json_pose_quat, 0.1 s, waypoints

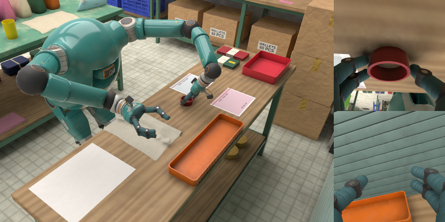R 635 -215 196, 100 2 -2, 1 -97 -22, 65, tips 0 -42 146, 12 40 147, -12 40 147. L 501 198 22, -50 0 -86, 0 -100 0, 58, tips 0 38 146, 12 -38 146, -12 -36 147. Base. Camera 1118 -867 867, -46 66 -60, 81 59 3
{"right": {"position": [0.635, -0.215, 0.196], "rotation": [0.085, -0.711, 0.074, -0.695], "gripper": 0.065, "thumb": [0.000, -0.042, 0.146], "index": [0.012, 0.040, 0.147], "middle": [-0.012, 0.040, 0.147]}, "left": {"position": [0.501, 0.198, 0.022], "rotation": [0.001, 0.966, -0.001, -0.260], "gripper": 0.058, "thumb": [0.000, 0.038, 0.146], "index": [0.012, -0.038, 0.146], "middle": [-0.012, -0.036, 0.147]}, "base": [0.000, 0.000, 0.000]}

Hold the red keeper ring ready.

{"right": {"rotation": [0.088, -0.711, 0.077, -0.693]}, "left": {"position": [0.501, 0.197, 0.022], "rotation": [0.006, 0.966, 0.000, -0.257], "gripper": 0.039, "thumb": [0.000, 0.007, 0.137], "index": [0.012, -0.019, 0.143], "middle": [-0.012, -0.013, 0.142]}}
